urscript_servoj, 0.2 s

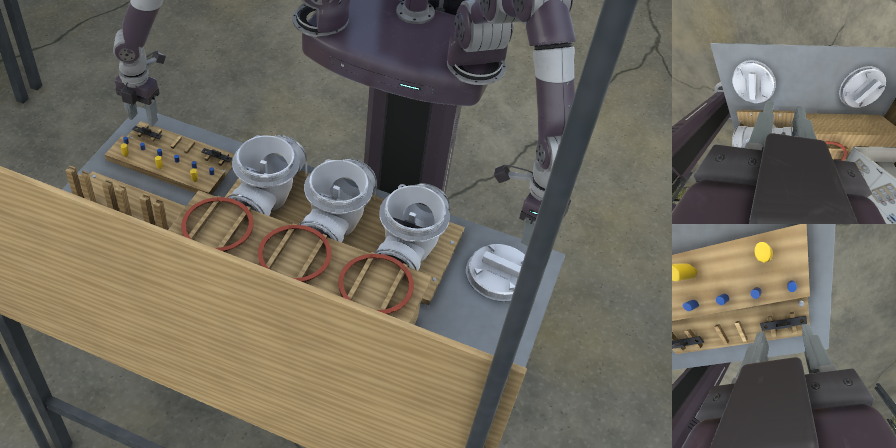R joints 63 62 23 68 -1 26 -63, 263 -590 69, -1 1 -100, 1 -100 -1, 50. L joints 35 35 7 98 0 39 45, 408 432 283, 0 0 -100, 99 -17 0, 30. Torso joints 831. Base. Camera 1574 491 1559, -61 -25 -76, -41 91 3
servoj([1.1019, 1.0884, 0.4100, 1.1946, -0.0097, 0.4564, -1.1000]) # right
rq_move(120) # right
servoj([0.6126, 0.6156, 0.1295, 1.7126, -0.0002, 0.6789, 0.7923]) # left
rq_move(174) # left
set_torso([0.831])
set_base([0.000, 0.000, 0.0000])

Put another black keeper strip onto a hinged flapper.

servoj([1.1088, 1.1348, 0.4121, 1.1646, 0.0060, 0.4345, -1.1124]) # right
rq_move(152) # right
set_base([0.000, 0.000, -0.0001])
